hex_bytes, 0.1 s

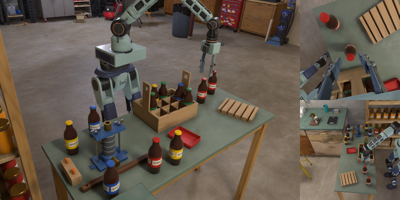R 367 569 1392, 1 100 0, 62 -1 -79, 58. Base. Camera 779, 2 49 87, 100 -5 0

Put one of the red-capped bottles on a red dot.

7D480483280080080094D800800800
